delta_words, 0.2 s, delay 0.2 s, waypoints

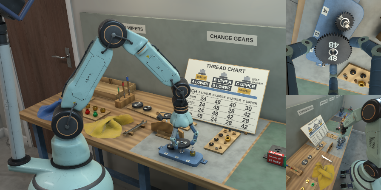R 113 794 1274, 0 100 0, 65 0 76, 68, tips 0 -43 146, 36 21 146, -36 21 146. Base. Camera 863, -3 40 91, 100 7 0

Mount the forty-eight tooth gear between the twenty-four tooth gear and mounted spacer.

R down 32 away 1 tipaway 0 close 15t500516496i478489493m522488493 B499500500
